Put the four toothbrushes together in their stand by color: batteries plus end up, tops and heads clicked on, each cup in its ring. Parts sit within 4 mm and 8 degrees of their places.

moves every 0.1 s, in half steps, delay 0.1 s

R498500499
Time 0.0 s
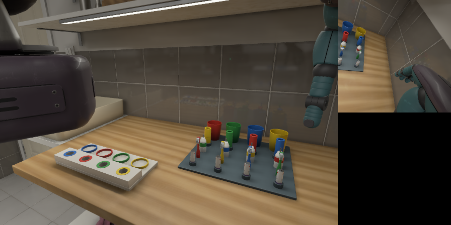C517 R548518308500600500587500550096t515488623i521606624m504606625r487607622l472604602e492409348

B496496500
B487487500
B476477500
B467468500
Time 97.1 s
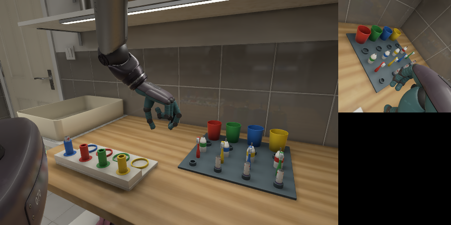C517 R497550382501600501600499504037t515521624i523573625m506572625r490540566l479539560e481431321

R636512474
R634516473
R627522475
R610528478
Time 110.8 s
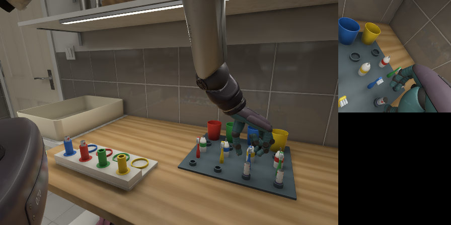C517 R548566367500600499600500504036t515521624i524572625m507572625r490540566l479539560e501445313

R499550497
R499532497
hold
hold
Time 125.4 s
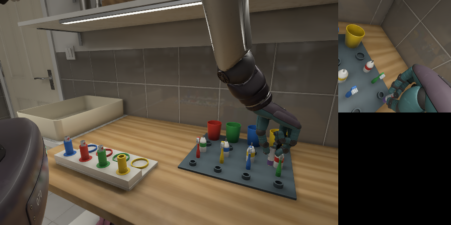C517 R554555359500600500600500504006t516535624i521556625m504557625r490540566l479539560e494435305

R362450512
R357462512
R357472514
R355482513500500500500
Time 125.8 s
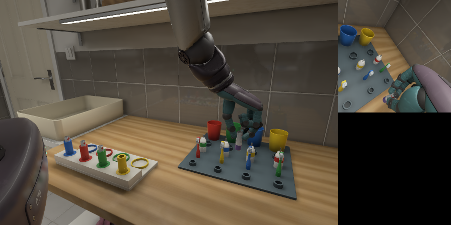C517 R532547361500600500600500504006t516535624i521556625m504557625r490540566l479539560e482426305

R355488513
R354494510
R355496513
R354498510
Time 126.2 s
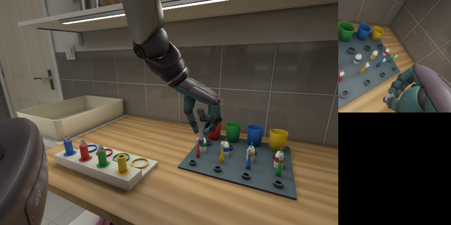C517 R509545364501600500600499504006t516535624i521556625m504557625r490540566l479539560e474422308

R355498513
R353500512
R355500511
R361502509
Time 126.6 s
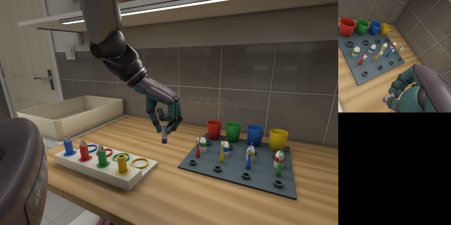C517 R485545366501600500600499504006t516535624i521556625m504557625r490540566l479539560e468421314

R372504509
R396510507
R421516505
R454524501
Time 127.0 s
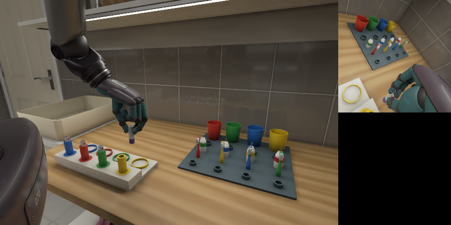C517 R466546368501600500600499504006t516535624i521556625m504557625r490540566l479539560e465423322

R476528500
R490522498
R496514498
hold
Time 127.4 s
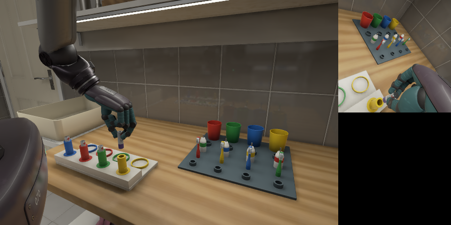C517 R461550368500600500600500504006t516535624i521556625m504557625r490540566l479539560e465426326

hold
hold
hold
R496508498501500498500
R496520498500500496500
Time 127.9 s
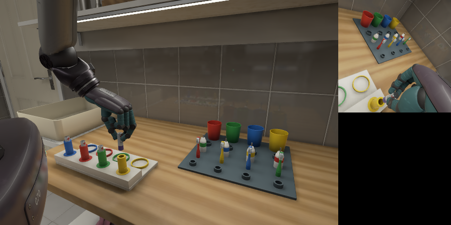C517 R461551368500600500600500504006t516535624i521556625m504557625r490540566l479539560e465426327

R496526498
R496528498500500496500
R499524497
R499522497
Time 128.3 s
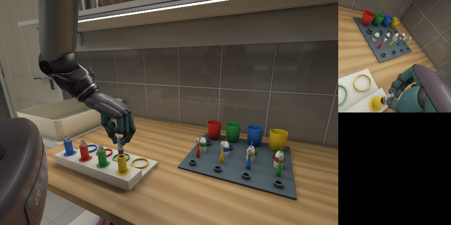C517 R461555369503600500600497504006t516535624i521556625m504557625r490540566l479539560e465430332

R499514497
hold
hold
hold
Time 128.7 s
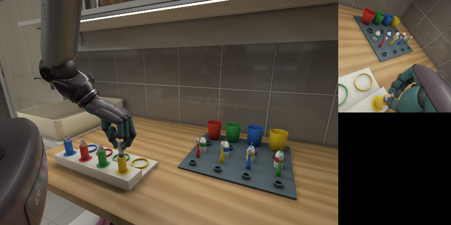C517 R461558369503600500600497504006t516535624i521556625m504557625r490540566l479539560e466431334

hold
R499512497
R499526497
R499536497
R499538497
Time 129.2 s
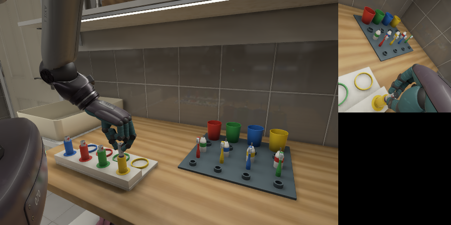C517 R461560368503600500600497504006t516535624i521556625m504557625r490540566l479539560e466434337

R499528497
hold
Rt498500500i501500501m500499501
Rt498500501m500498502
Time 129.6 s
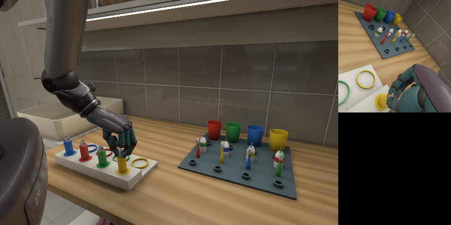C517 R461563368503600500600497504006t516535624i521556625m504557624r490540566l479539560e466436340

Ri501499501
Rt499504500i501501501m500498502
Rt500508498i500500501m500500503
Rt500511497i499500499m499503503
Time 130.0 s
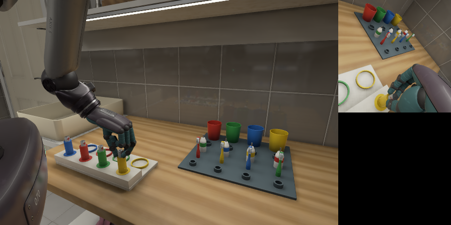C517 R461563368504600500600496504008t515532626i522556626m504553625r490540566l479539560e466436340

Rt500514495i499500499m499505503
Rt500515494m499507503
Rt500508497m500504502
Rt499499500i500498500m500499500
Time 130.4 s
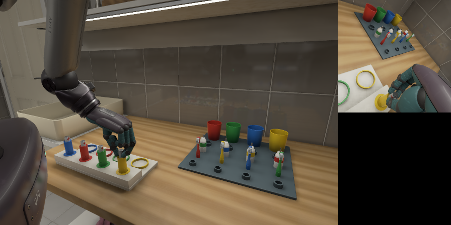C517 R461563369504600500600496504005t516537624i521557626m503556625r490540566l479539560e466436340

R499502497t499495501i500499500m500499500
R499488497t499494501i500503500m500502501
R503470497t499492500i500509500m500509501
R516452503t499485499i500517499m500520500
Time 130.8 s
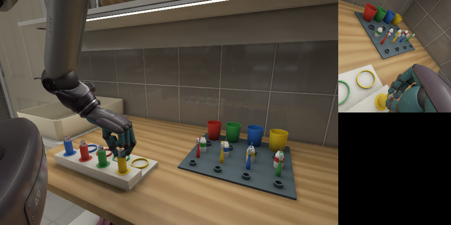C517 R461563369503600500600497504011t516531625i521558626m503556625r490540566l479539560e466435338

R534444508502496501500t500490500i501514500m502516500
R557452519502494501500t500495500i502508500m502509500
R580468526499492502500m502501500
R602482536499490502500t500501500
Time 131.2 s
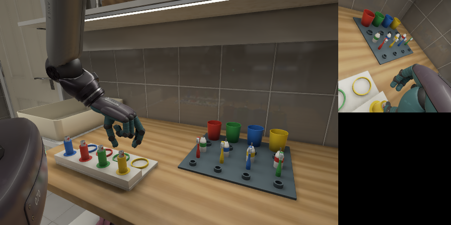C517 R467555371503600500600497506038t515520625i523573626m505573625r490540566l479539560e468429329

R619492541499490502500i501500500
R629496544500488500500
R634498543500488500500
R636498544502486501500
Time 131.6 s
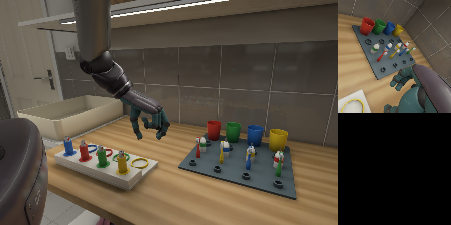C517 R485554378501600499599499512037t515520625i524573626m506573625r490540566l479539560e475430325

R636498544502486501500
R636496544502488501500
R636498544500488500500
R636498544501488498500
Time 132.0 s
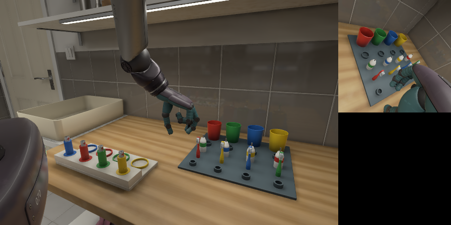C517 R507554386500600500598500519037t515520625i524573626m506573625r490540566l479539560e483434322

R633498545503488499500
R631498544502488501500
R624502541502488501500
R606514533500490500500
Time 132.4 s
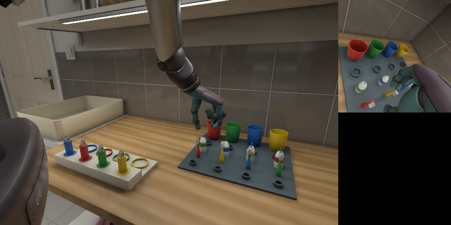C517 R528554393500600499597500526037t515520625i524573626m506573625r490540566l479539560e492441322

R580526526501492498500
R548536515
R525536507
hold
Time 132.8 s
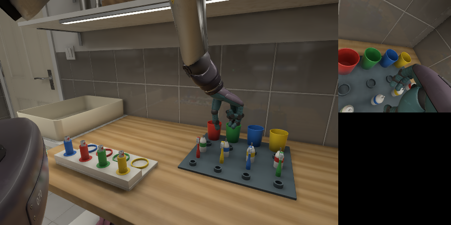C517 R541558398500600499596500530037t515520625i524573626m506573625r490540566l479539560e497448324

hold
R501502498502500501500
R499500497
hold
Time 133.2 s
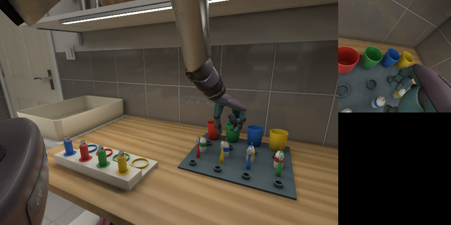C517 R542561398500600500595500530037t515520625i524573626m506573625r490540566l479539560e498449324

hold
R499510497
R499524497
R499544497
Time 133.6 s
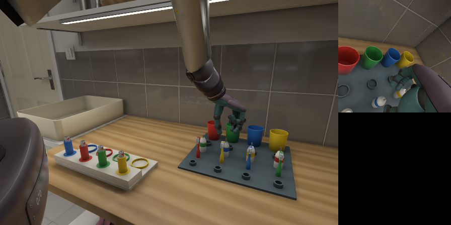C517 R542562398500600500595500530037t515520625i524573626m506573625r490540566l479539560e498450325

R499560497
R499568497
R498566499
R499556497
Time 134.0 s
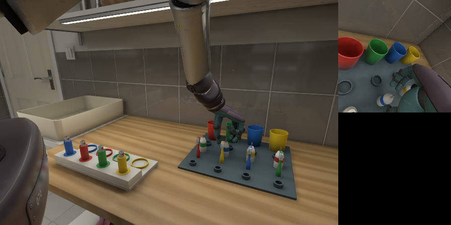C517 R542573398500600500595500530037t515520625i524573626m506573625r490540566l479539560e500456328

R499542497
R499526497
hold
hold
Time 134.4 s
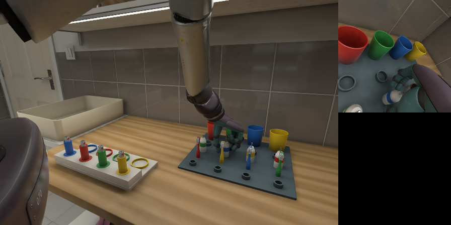C517 R542578398500600500595500530037t515520625i524573626m506573625r490540566l479539560e501459330

hold
R499500497
hold
Rt501510500i497493500m498492500
Ri497488500m498488500
hold
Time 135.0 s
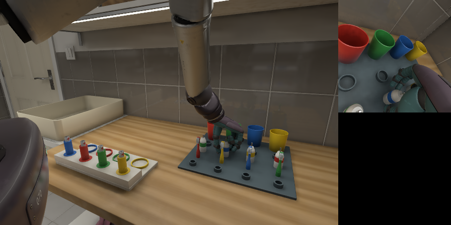C517 R542579398500600500595500530029t516525625i522569626m505569625r490540566l479539560e501460331

Rm500495500
Ri500496499m500498500
Rt500504498i500495498m500497499
R499498497t500506498i500493498
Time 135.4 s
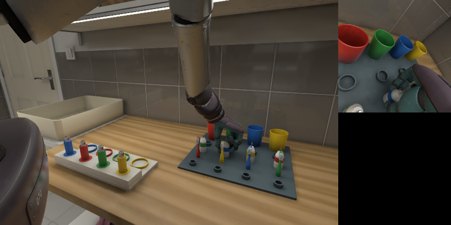C517 R542578398500600500595500530019t516528625i521562626m504562626r490540566l479539560e501460331

Rt500507497i500493498m501496499
Rt500509497
Rt500511497i499494498
hold
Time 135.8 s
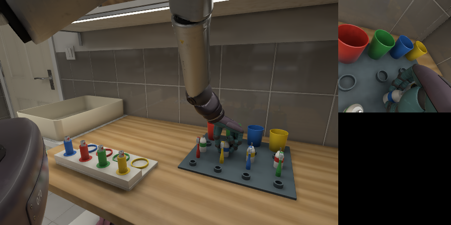C517 R542579398500600500595500530017t516528624i521560625m505560626r490540566l479539560e501460331

hold
R499482497
R499466497
R496440498
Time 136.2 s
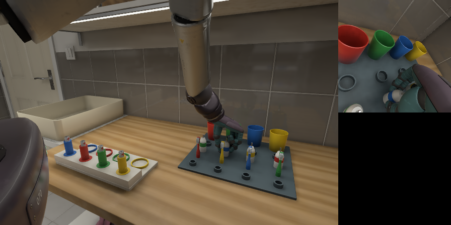C517 R542577398500600500595500530017t515528624i521561625m505561626r490540566l479539560e501458330

R490418498
R477394497
R460380496
R439378495
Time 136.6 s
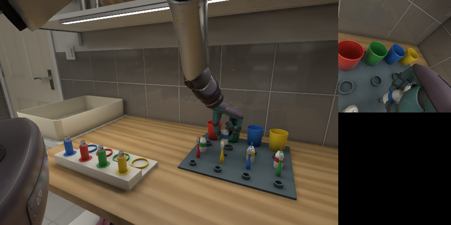C517 R539562398500600500595500530017t515529624i521561625m505561626r490540566l479539560e497448325

R417388496
R397414496
R384442495
R373468495
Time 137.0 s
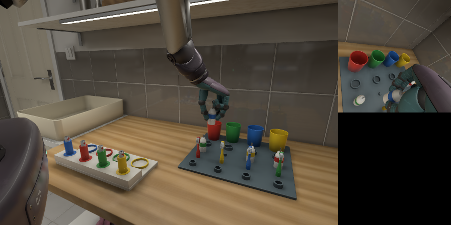C517 R524547398500600500595500530017t515529624i521561625m505561626r490540566l479539560e488436321

R365486495
R356494494
R355498493
R352498494
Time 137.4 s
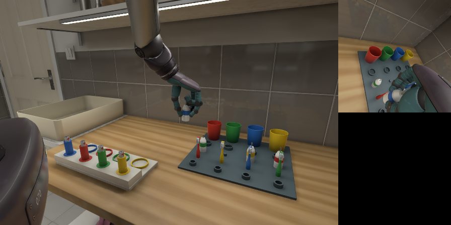C517 R502545397500600500595500530017t515529624i521561625m505561626r490540566l479539560e479431323

R352498494
R352498494
R352498494
R353500492
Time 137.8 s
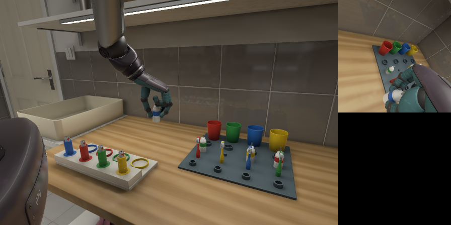C517 R475545397500600500595500530017t515529624i521561625m505561626r490540566l479539560e472429327

R352500494
R353500492
R352498494
R352498494
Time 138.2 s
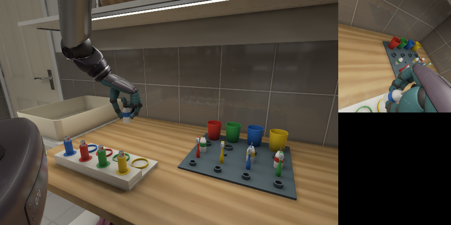C517 R454545396500600500595500530017t515529624i521561625m505561626r490540566l479539560e464430334

R352498494
R352498494
R353500492
R359500493
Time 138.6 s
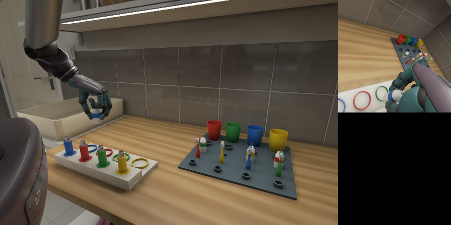C517 R431545396500600500595500530017t515529624i521561625m505561626r490540566l479539560e454434342

R370504493
R393508495
R419514495
R451524496
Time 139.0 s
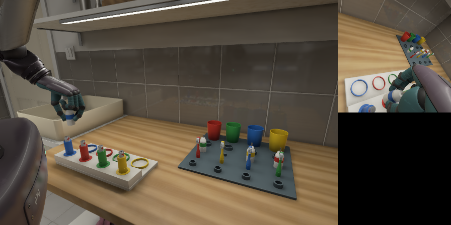C517 R412546395500600500595500530017t515529624i521561625m505561626r490540566l479539560e445438349

R477530497
R492524499
R498514499500500500500
R499504497
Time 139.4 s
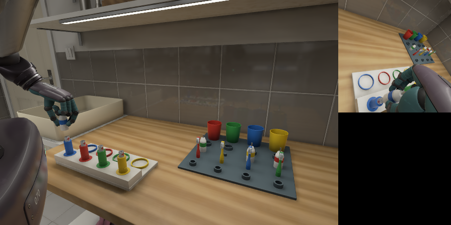C517 R409550395500600500595500530017t515529624i521561625m505561626r490540566l479539560e442441352

hold
hold
R501508498497500497500
R500518500496500494500
R500526500496500494500
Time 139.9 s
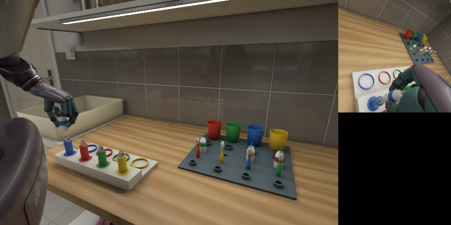C517 R409551395501600499595499530017t515529624i521561625m505561626r490540566l479539560e441443353

R500530500497500497500
R502528501
R501526498
R501526498
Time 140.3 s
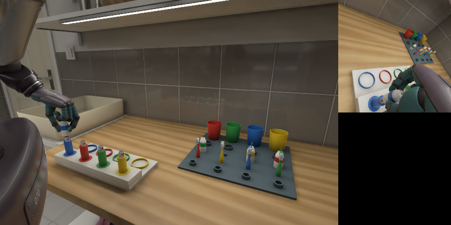C517 R409556396503600497595498530017t515529624i521561625m505561626r490540566l479539560e440446356

R499526497
R501520498
R501512498
R501504498
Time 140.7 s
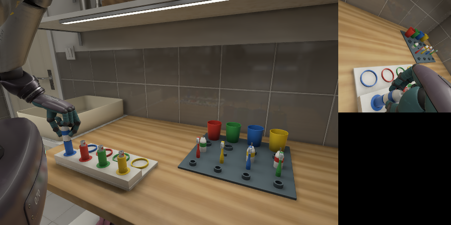C517 R409560396503600497595498530017t515529624i521561625m505561626r490540566l479539560e439448357

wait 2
Rt499501500i500501500m499500500
R501504498t501500500i500500501m500500501
R502516496t500498500i500502500m500502500
R502530496503500503500t500496500i499503500m500504500
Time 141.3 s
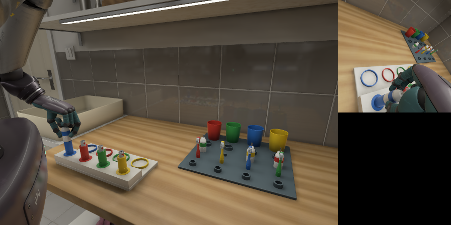C517 R409560396503600497595498530019t516527624i521562626m504561626r490540566l479539560e439449357

R502548496505500504500t500491500i500510499m500512499
R502560496504500506500t500493500i501510500m501510500
R500558496t500497500i502507500
R501550498i502503500m502502500
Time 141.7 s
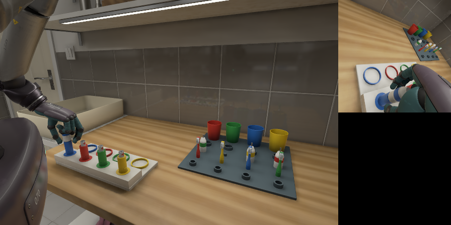C517 R409568395501600499595500530037t515520624i521571625m505572626r490540566l479539560e439453360

R499540497i502501500
R499534497
R500536496i501500500
R500540496
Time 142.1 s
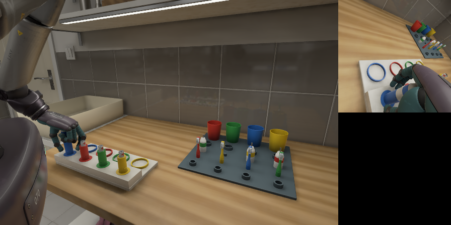C517 R409573396500600500595500530037t515521624i523573625m506573626r490540566l479539560e438456362

R500538496
hold
hold
hold
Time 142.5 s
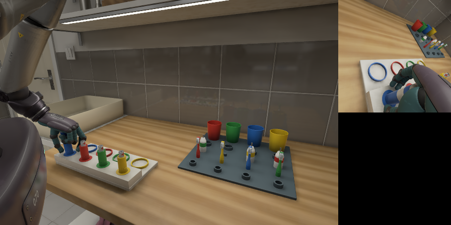C517 R409574396499600500596501530037t515521624i524573625m506573626r490540566l479539560e438457363

R501520494
R501502494
R501472494
R501438494
R500398496
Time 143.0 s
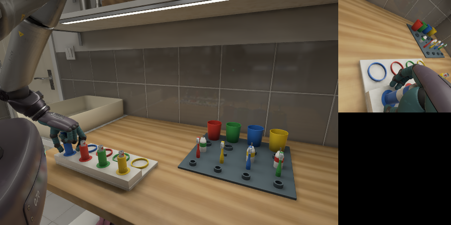C517 R409572396499600499595501530037t515521624i524573625m506573626r490540566l479539560e439455361

R500370496
R504360495
R506358496
R519360495
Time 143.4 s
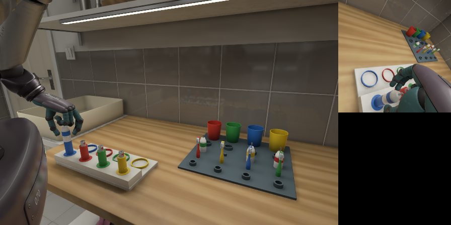C517 R409552396500600500596500530037t515521624i524573625m506573626r490540566l479539560e443441352

R534364493
R557374490
R577390488
R595418487
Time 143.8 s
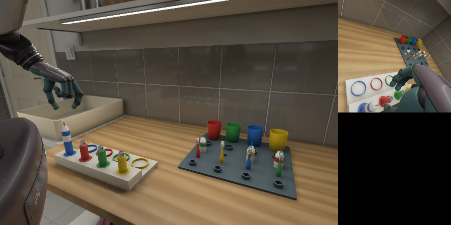C517 R416531395500600499595500530037t515521624i524573625m506573626r490540566l479539560e450429338

R606446487
R619472487
R629488484
R638496484
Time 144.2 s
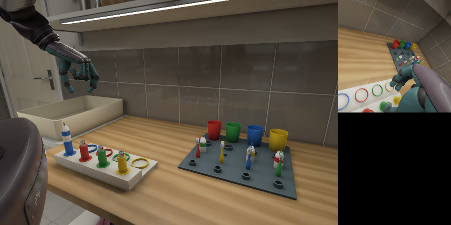C517 R433522393500600499595500530037t515521624i524573625m506573626r490540566l479539560e457422325

R641498483
R643498482
R641498481
R641498481
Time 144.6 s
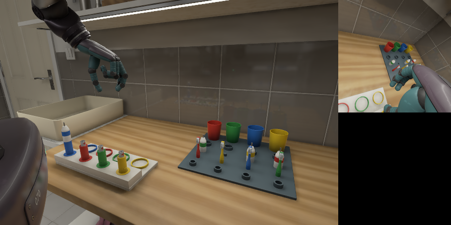C517 R455522391500600499595501530037t515521624i524573625m506573626r490540566l479539560e462419314

R641498481
R643498482
R642498484
R642498484
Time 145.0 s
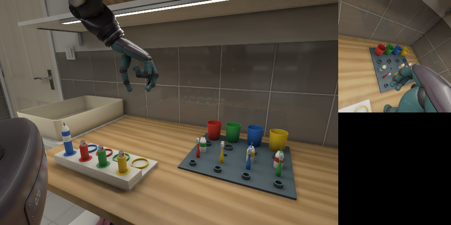C517 R478522389500600499595501530037t515521624i524573625m506573626r490540566l479539560e466418307

R641500481
R641502481
R641504481e539512486
R641510481
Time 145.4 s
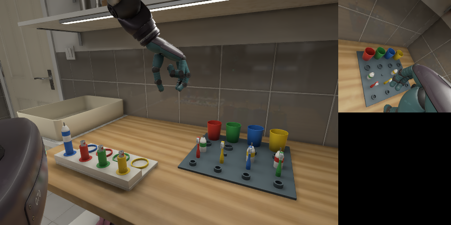C517 R501522387499600499595501530037t515521624i524573625m506573626r490540566l479539560e472420303

R641512481
R641518481
R639522482
R639528482
